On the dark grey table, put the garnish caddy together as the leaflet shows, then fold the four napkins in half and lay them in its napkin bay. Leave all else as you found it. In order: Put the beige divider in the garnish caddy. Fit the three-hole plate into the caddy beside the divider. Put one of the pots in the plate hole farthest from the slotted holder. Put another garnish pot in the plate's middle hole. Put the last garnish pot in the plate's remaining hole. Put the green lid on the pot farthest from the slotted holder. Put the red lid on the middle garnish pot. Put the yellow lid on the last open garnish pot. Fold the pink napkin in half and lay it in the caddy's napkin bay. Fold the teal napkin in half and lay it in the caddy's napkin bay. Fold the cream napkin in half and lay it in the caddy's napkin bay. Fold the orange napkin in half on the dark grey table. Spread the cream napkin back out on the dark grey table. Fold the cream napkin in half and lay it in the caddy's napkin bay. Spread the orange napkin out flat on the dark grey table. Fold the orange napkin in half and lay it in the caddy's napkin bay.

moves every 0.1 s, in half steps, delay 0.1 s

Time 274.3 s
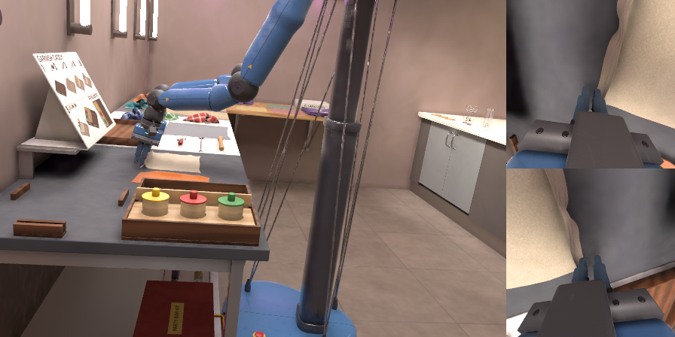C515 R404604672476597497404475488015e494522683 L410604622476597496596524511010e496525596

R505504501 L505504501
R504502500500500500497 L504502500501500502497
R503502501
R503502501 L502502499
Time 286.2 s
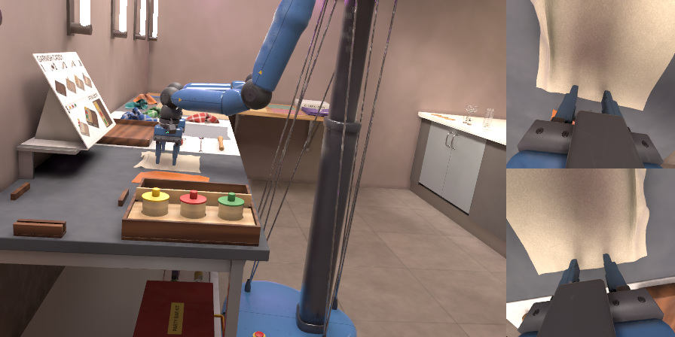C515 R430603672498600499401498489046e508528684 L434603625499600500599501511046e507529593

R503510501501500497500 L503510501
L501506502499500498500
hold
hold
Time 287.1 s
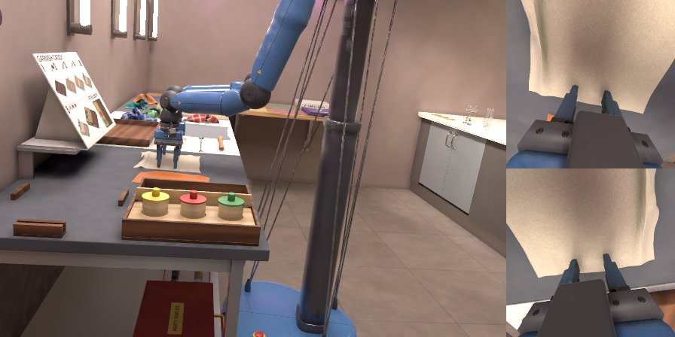C515 R430605672500600500401500489046e507528684 L435606625500600500599500511046e506529593

R500506500 L500508500501500502497
R500508500 L500508500501500502490
R500510500 L500508500500500500490
L500508500500500500490
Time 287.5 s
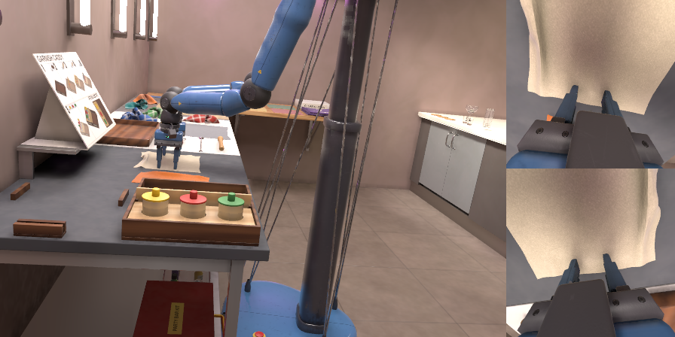C515 R430606672499600500401499489046e506527684 L435606625499600500599501511046e505529593

R500508500 L497508499500500500503
hold
hold
hold
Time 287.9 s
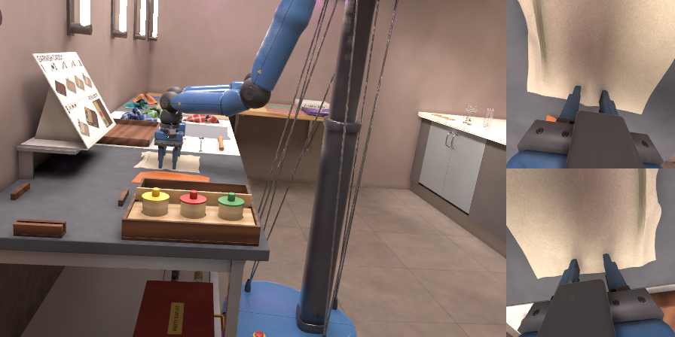C515 R430606672500600500401500489046e506527684 L435606625500600500599500511045e505529593

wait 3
R500508500500500500493 L500508500500500500493
hold
L500510500
R500508500498500501504 L500510500501500502493
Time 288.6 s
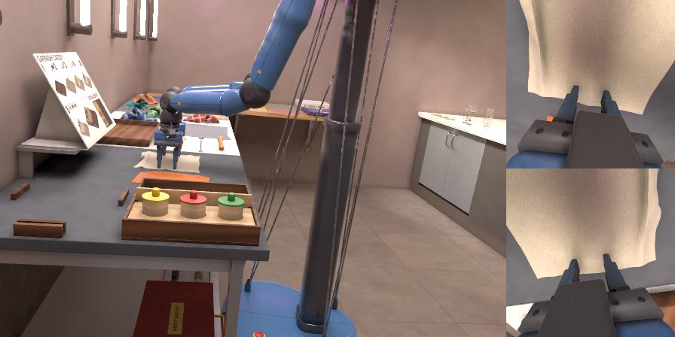C515 R430606672500600500401500489046e506527684 L435606625500600500599500511039e505529593

R500508500498500501504 L500508500
R500508500500500500504 L497508499500500500493
hold
R498508501500500500504 L497508499500500500493
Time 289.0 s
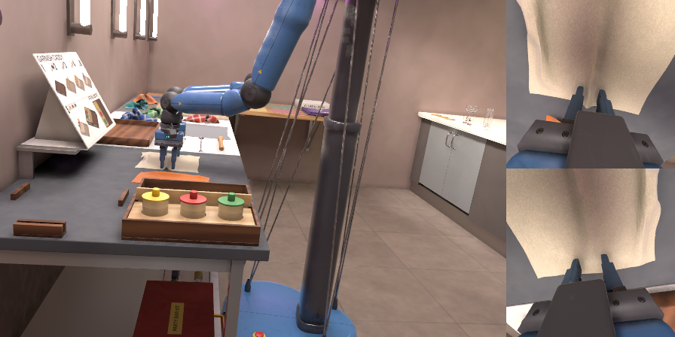C515 R430606672500600500401500489034e507528684 L435606625500600500599500510026e505529593

R497508499498500501504
R497506499498500501504 L497508499501500502493
R497508499500500500504
R497508499500500500504 L499510498500500500495
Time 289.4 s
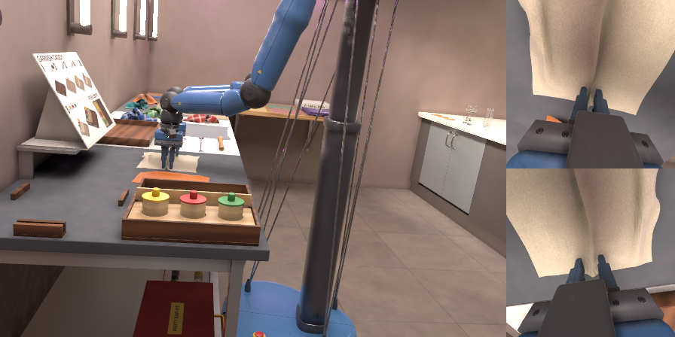C515 R430606672500600500401500489024e507528684 L435606625499600500599501510014e506529593

R497508499500500500504
R498508501500500500504 L496508498500500500497
R496506500498500501504
R497508499498500501504 L497508499500500500497
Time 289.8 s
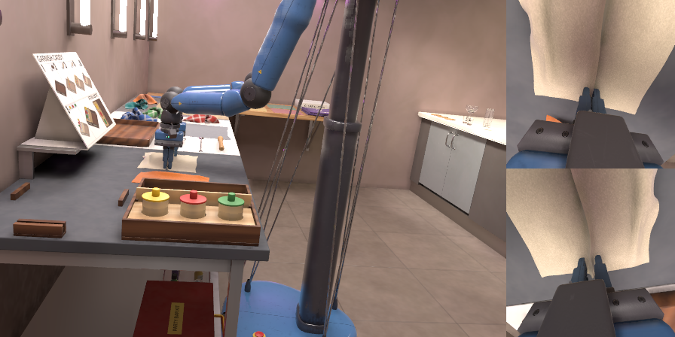C515 R430606672500600500401500489014e507528684 L435606625500600500599500511006e506529593

R497508499500500500504
R498508501500500500504
R498508501500500500504
R498508501500500500504 L499508498500500500497
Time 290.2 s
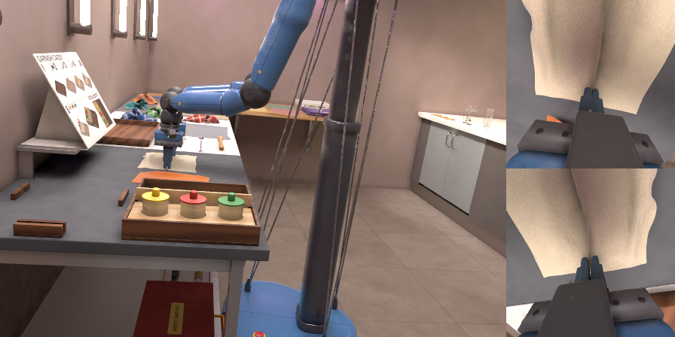C515 R430606672499600500401499489004e507528684 L435606625500600500599500511002e505529593

R498508501500500500504 L499508498500500500504
R498508501499500498504
hold
hold
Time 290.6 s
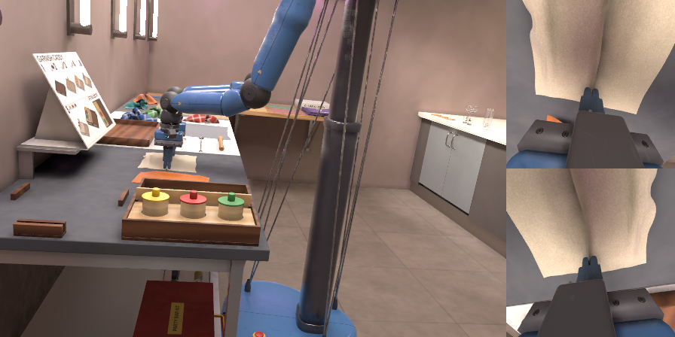C515 R430606672500600500401500489002e506527684 L435606625500600500599500511002e505529593

L499510498
hold
L499508498
R500510500
hold
R498508501
L499510498
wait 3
R500504500498500501500 L499504498
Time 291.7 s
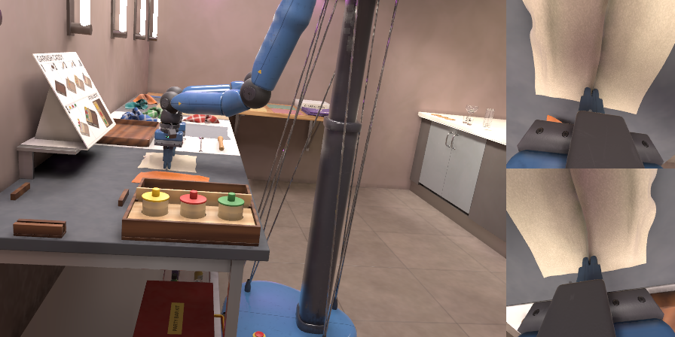C515 R430606672500600500401500489002e506527684 L435606625500600500599500511002e505529593

R500496500499502503500 L499496498501502502500
R498486501499502503500 L500486500500502504500
R500474500500500504500 L500474500499500505500
R503464501499500505500 L502462499499500505500
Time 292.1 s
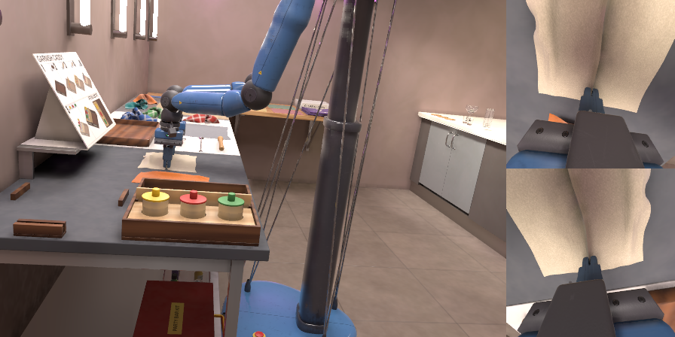C515 R430603672497600500401497490002e509529684 L434603625497600500599503510002e508530592

R504456500500500507500 L503456501500500507500
R502452499500500507500 L503454501500498507500
R497452499499498510500 L503452501498498508500
R496450500497496511500 L503448501497498511500
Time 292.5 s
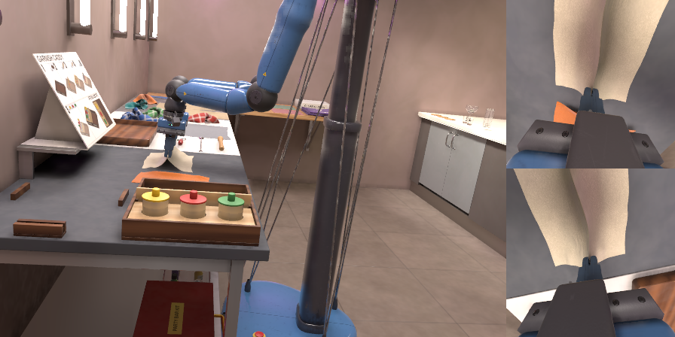C515 R430592672491600499401491489002e514530685 L435592625491600499599509511002e512531591

R497448499498496513500 L500446500498496513500
R497444499499496514500 L503444501498496513500
R497442499499496514500 L505442501498496515500
R495438499497492514500 L508440502498492515500
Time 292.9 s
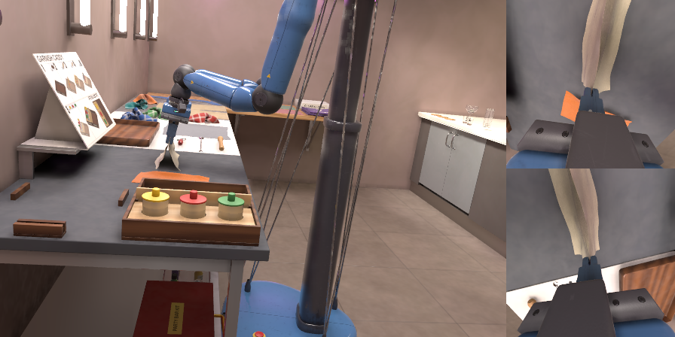C515 R429580672480598497403480487002e519531686 L436579625480598497597520513002e517532589

R492440498497488514500 L510440501497488514500
R487448498497486511500 L510448501497486511500
R486458499498484508500 L511460503498484508500
R487470498499488505500 L509472504499486505500
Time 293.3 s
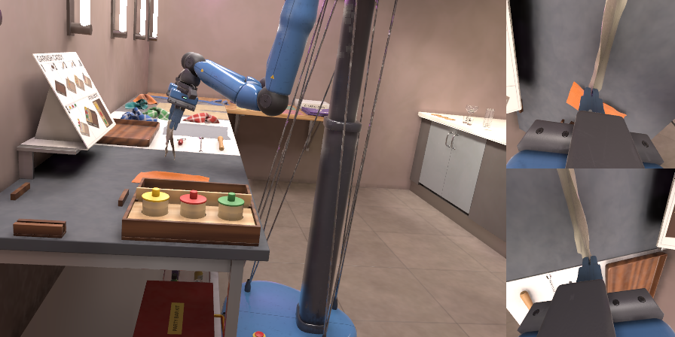C515 R427568672472596493407471477002e520532686 L438568626472596493593529523002e520532589

R492480498500492504500 L507480503499492503500
R495484499499492503500 L505484501499494503500
R496486498499494503500 L504484500499494503500
R497492499
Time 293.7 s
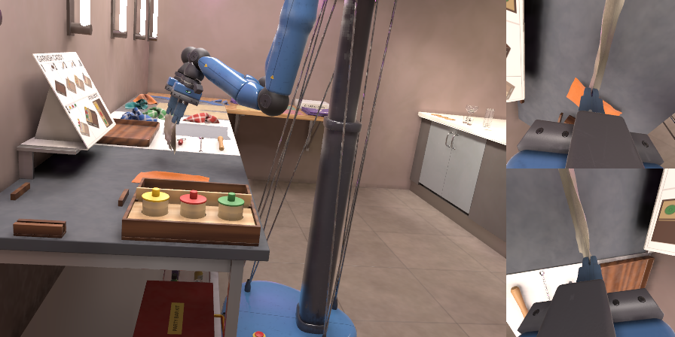C515 R425564672470595491409469472002e519531686 L439564626470595491591531528002e520532589

L501498502500498500500
R500500500
hold
hold
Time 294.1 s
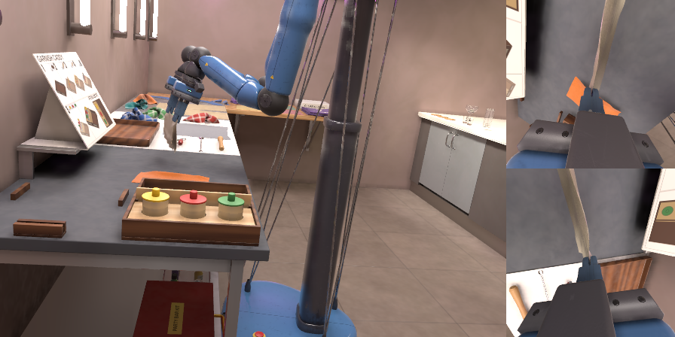C515 R425564672470595491409469472002e518531686 L439564626470595491590531529002e520532589

hold
hold
B500501506
B500502518
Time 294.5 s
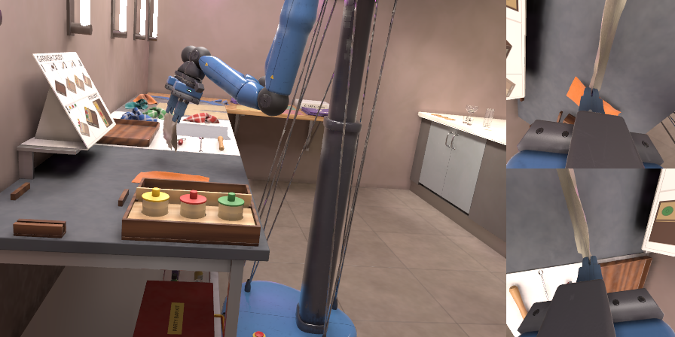C515 R425564671470595490410469471002e518531686 L440564625470595490590531530002e520532589

B500503530
B501504541
B501505551
B501506559
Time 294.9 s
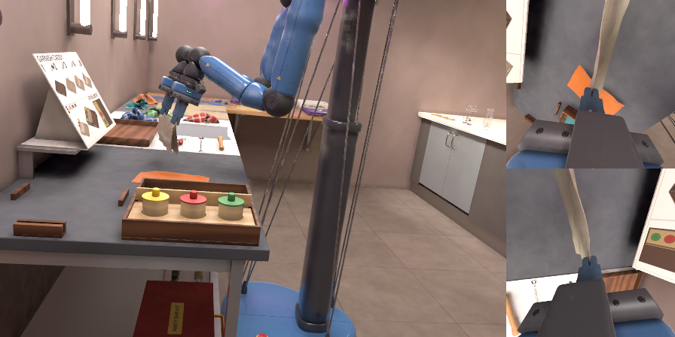C515 R421564653472595487414469460002e512531679 L441564609472595487586531541002e526532583

B500507566
B500507571
B501508574
B501508575
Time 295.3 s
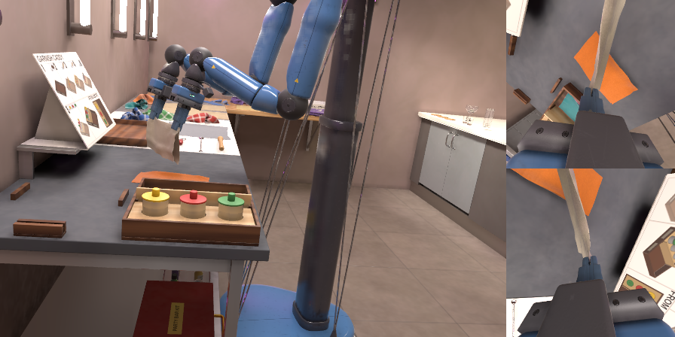C515 R420564620475595481424469442002e503531666 L449564582475595481575531558002e537532575

B500507573
B500507569
B501507563
B501506555
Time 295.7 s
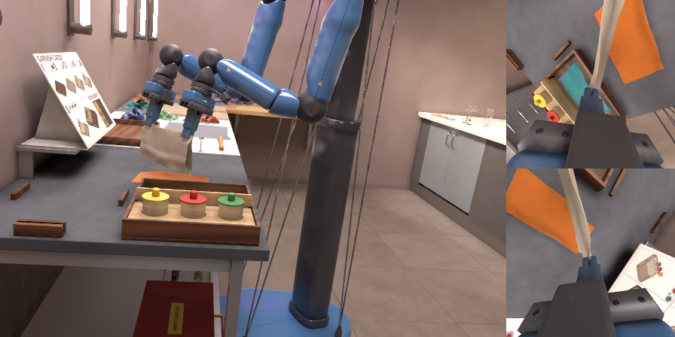C515 R426564588480595476438469428002e497531650 L462564557480595476561531573002e550532569

B501504546
B500503535
B500502523
B500501511
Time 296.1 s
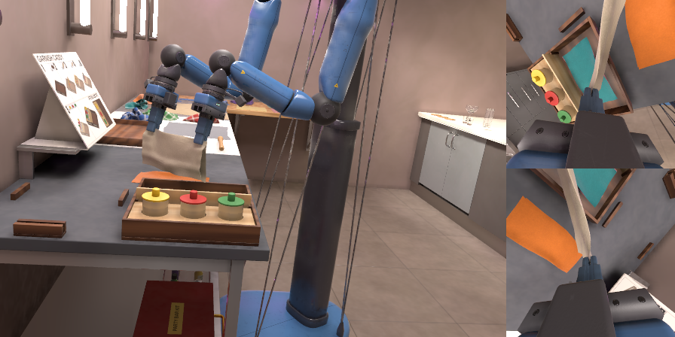C515 R431564572482595474447469421002e495531642 L471564545483595474553531579002e557532567

hold
hold
hold
R500500500500498500500
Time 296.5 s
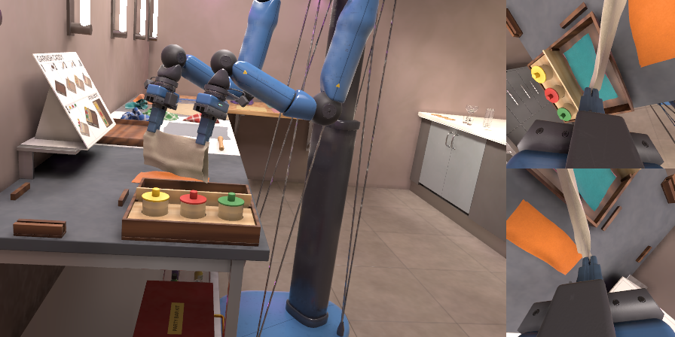C515 R432564572483595474447469421002e495531642 L471564545483595474552531579002e557532567

hold
R502498499
hold
hold
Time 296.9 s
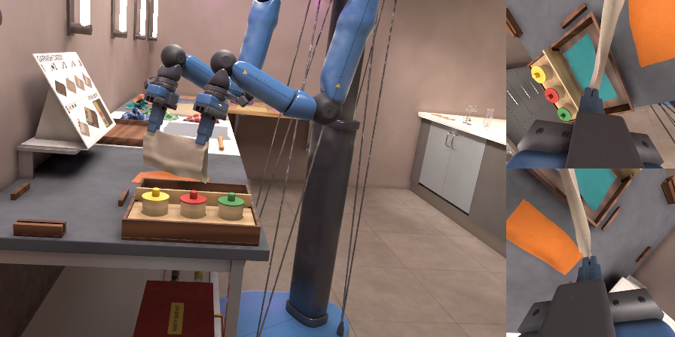C515 R432563572483595474448469420002e495531642 L471564545483595474552531579002e557532567

hold
hold
hold
hold
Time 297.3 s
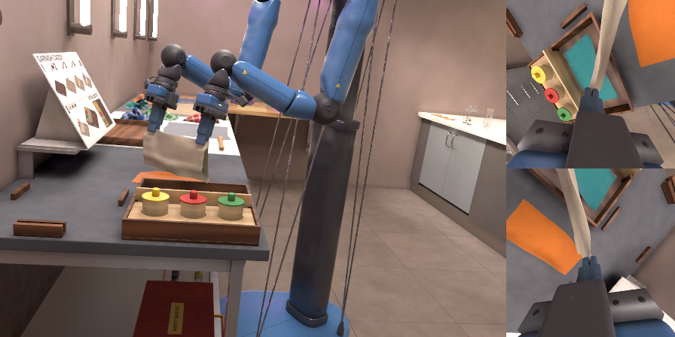C515 R432563572483595474448469421002e495531642 L471564545483595474552531579002e557532567

hold
hold
R502500492500496500500 L506500499500496500500
R505500481498490501500 L511498495498490501500
R506500468498484501500 L518498491498484501500
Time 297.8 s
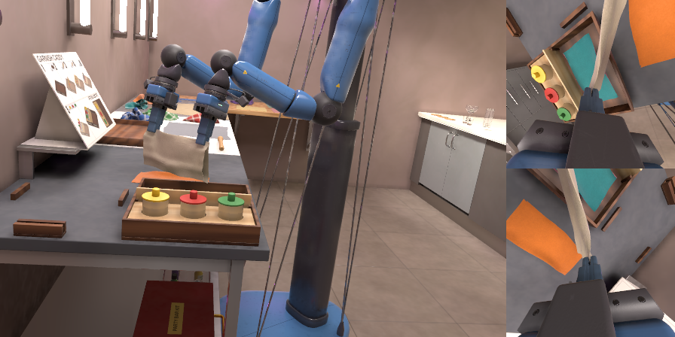C515 R432564570483595473450469419002e494531641 L472564545483595474550531581002e558533567

R507498458498480501500 L526500489498480501500
R511498449497474502500 L531500486497474502500
R514500442497470502500 L531500486496470500500
R515498440496470500500 L531500486496470500500
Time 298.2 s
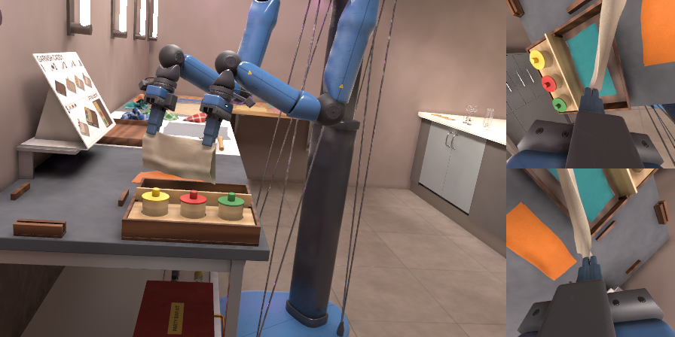C515 R434564560487594469465467412002e491529636 L478563542487594469535534587002e561533568

R517498440494470501500 L529500487496470500500
R517500440496472500500 L528500485496472500500
R517500440496474500500 L526500484496474500500
R520502441497476502500 L524504478498476501500
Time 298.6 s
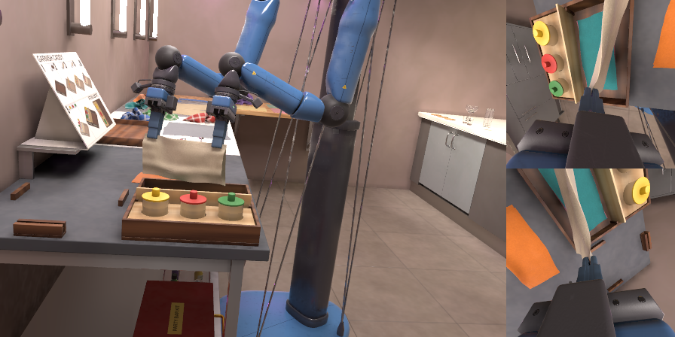C515 R438564546494593464485464408002e488526628 L484564539494593464515537592002e564533568

R521504443498480501500 L522504475500478500500
R519504444499484498500 L520506471500482500500
R518506445497486499500 L518508468497486499500
R515508448498488501500 L517508466497490499500
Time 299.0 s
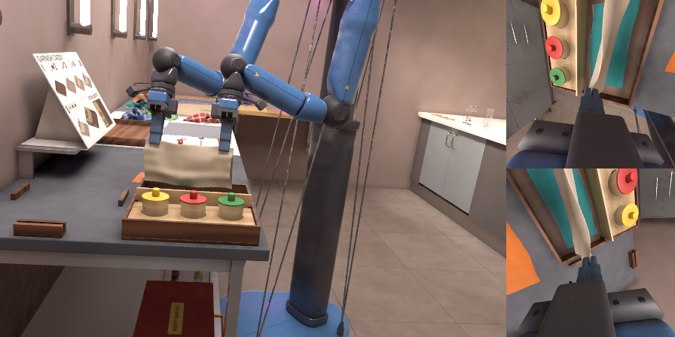C515 R442565533500593462499462407002e485523620 L489565533500593463500537593002e565533568

R517508452500490500500 L515508467500490500500
R517508455500490500500 L516510469500490500500
R515510456498490501500 L515510470500492500500
R511514460498494501500 L511516472500494500500
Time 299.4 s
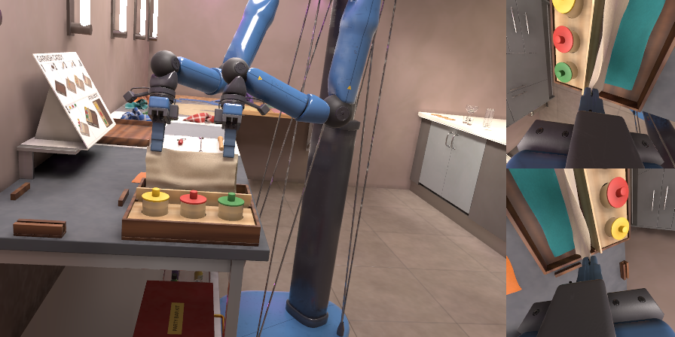C515 R445567522503593462507462408002e484518613 L492567526503593462493538592002e566533567

R510520466500496500500 L508520474500494500500
R507518477 L506518480
R504514484 L503514486
R503510489 L503510493
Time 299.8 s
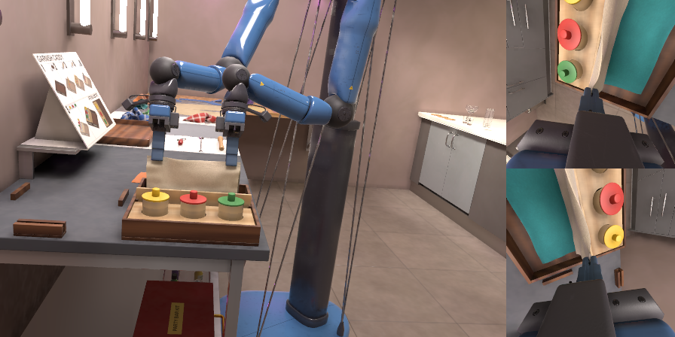C515 R447571516504593463510462408002e483515608 L494571520504593463490537592002e566533567

R501506495500498500500 L501506495
R502502499 L502502496
hold
hold
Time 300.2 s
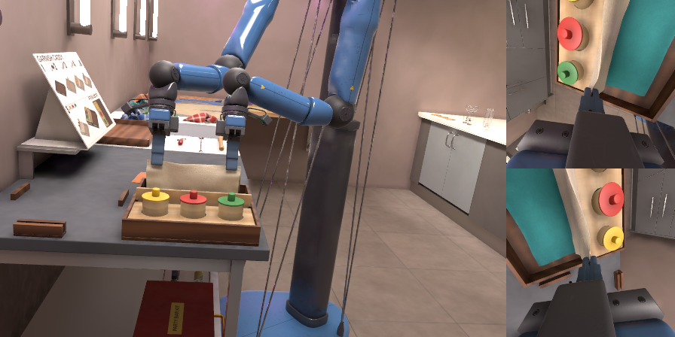C515 R447572515504593463510462408002e483514607 L495573519504593463490537592002e566533567

hold
hold
hold
hold
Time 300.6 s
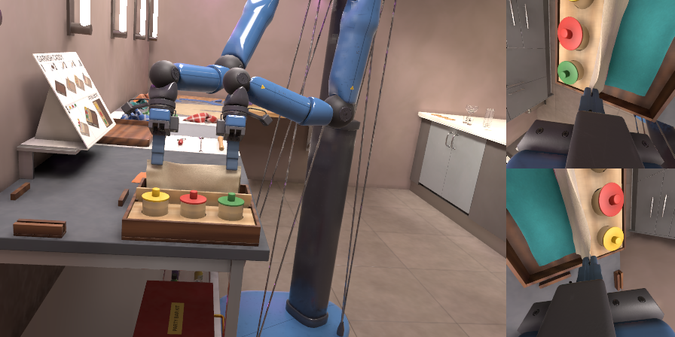C515 R448572515504593463510462408002e483514607 L495572519504593463490537592002e566533567

hold
hold
R499504503 L499504503
R499510505 L499510505
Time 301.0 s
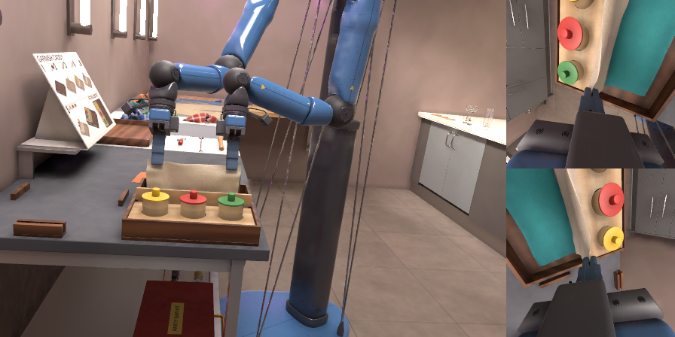C515 R447573515504593463510462408002e483514607 L494573520504593463490537592002e566533567

R499516510 L499516510
R499522514 L499522514
R498526520 L499526522501500502500
R497526525501500502500 L498528527
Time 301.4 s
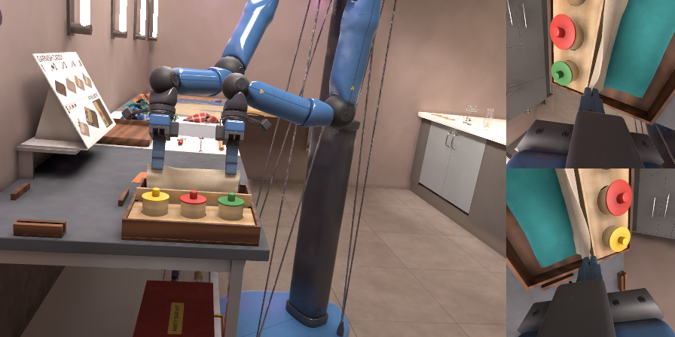C515 R447578518504593463510462408002e483516609 L494578523504593463490537592002e568534568

R496528528503500501500 L496528528503500501500
R496528528 L497528530
R497528530503500501500 L497528530503500501500
R496526528 L496526528503500501500
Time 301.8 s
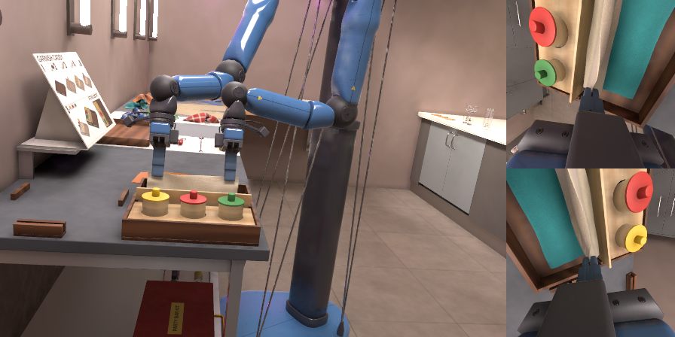C515 R446584524504593464511464407002e484519614 L493584529503593464490536593002e569534568

R498526527503500501500 L498526527
R499528529 L498526527503500501500
R496526528 L496526528
R496526528503500501500 L497526530503500501500
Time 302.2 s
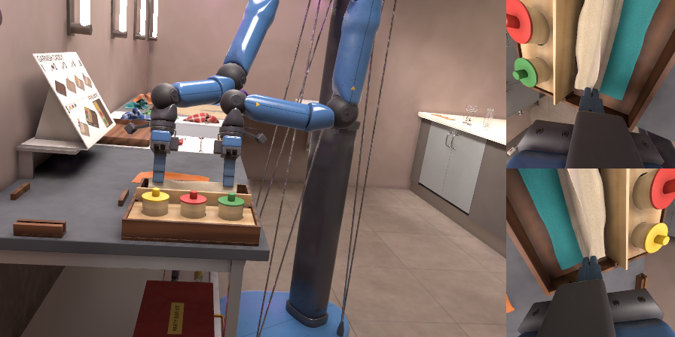C515 R446590530503594466511465407002e485521618 L493590535503594466490535593002e570534568

R497528530 L497528530503500501500
R497528530503500501500 L496526528503500501500
R498524527 L498524527503500501500
R497520525503500501500 L497520525503500501500
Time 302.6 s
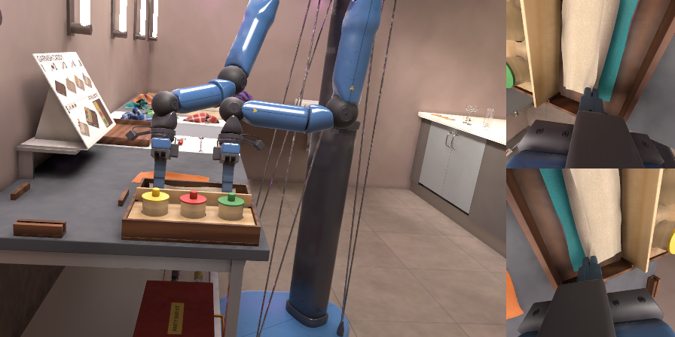C515 R445596537503594467511467406002e486523621 L492596542503594467490533594002e569534568

R498514520 L498516520503500501500
R499510514502500499500 L498510515503500501500
R498508513 L500508512
R499506510 L498504508
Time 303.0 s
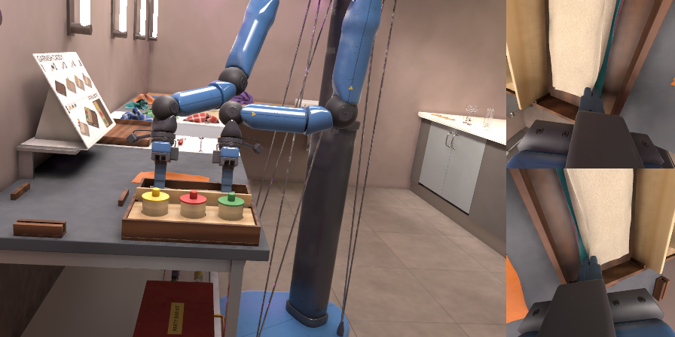C515 R445599540503595469511468406002e486524623 L492599545503595469490531594002e569534568

L499502505502500499500
hold
R500500500
hold
hold
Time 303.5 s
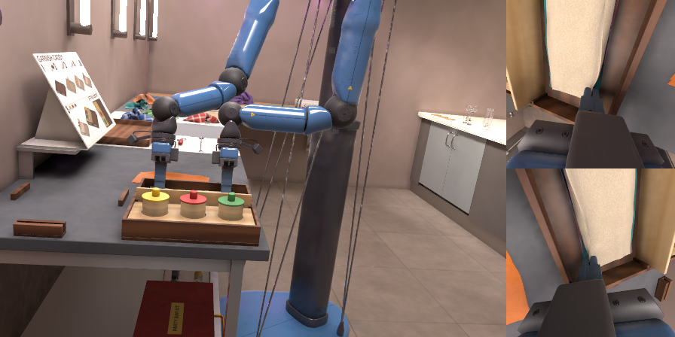C515 R445599541503595469511468406002e486524624 L491599546503595469490531595002e569534569

hold
hold
R499500498
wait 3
R500498500501500502514 L500500500500500500514
hold
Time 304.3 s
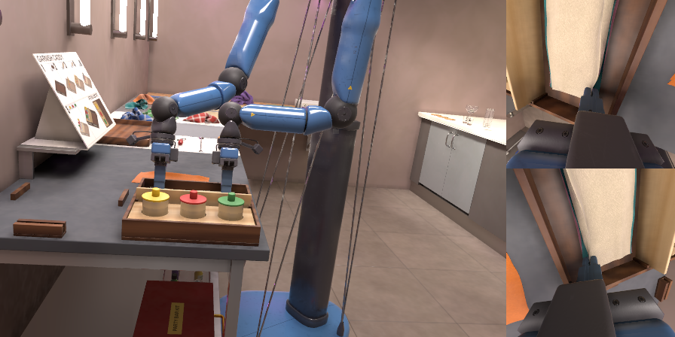C515 R444599541503595469511468406002e486524623 L491599546503595469490531595002e569534568

hold
hold
hold
hold
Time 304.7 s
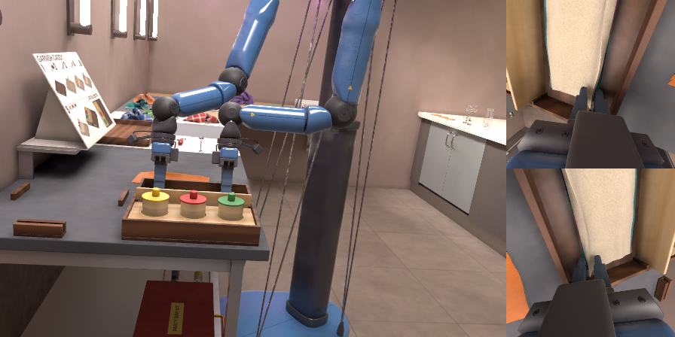C515 R444599541503595469511469406016e486524623 L491599546503595469490531595016e569534568

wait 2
R501496502 L501494502
R500490504 L500488504
R499480510 L501480509
R498472513 L500472512
R499464514 L498464513
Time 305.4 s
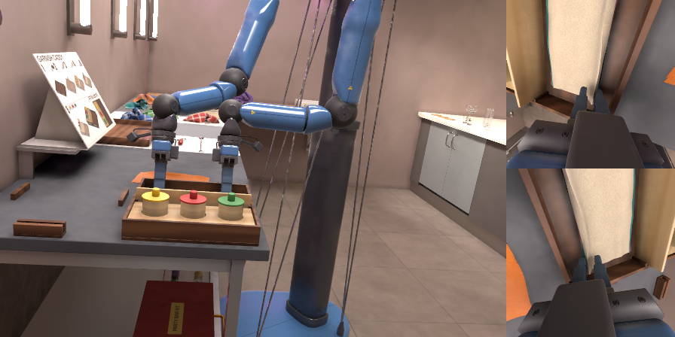C515 R444596542503595469511469406016e488525625 L491596547503595469490531595016e569534569

R498458513 L498458513
R499462510 L499462510
R501470509 L500470507
R500478507 L500478507
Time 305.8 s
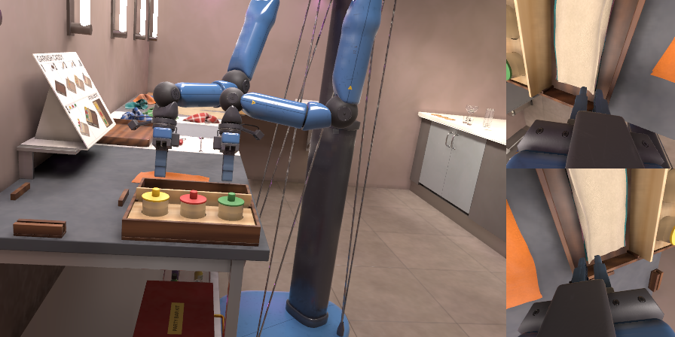C515 R444588545503595469511469406016e489527628 L491588550503595469490531595016e569534569

R499484503 L499484505
R501490502 L499490503
hold
hold
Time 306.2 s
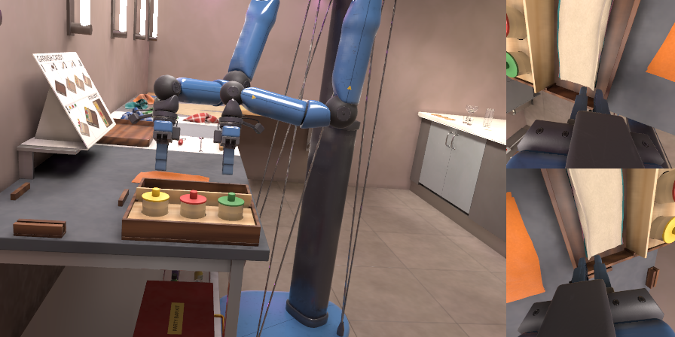C515 R444585546503595469511469406016e489527629 L491585551503595469490531595016e569534569

hold
B500500495
B499498481
R498500501 B498496464
B498495452
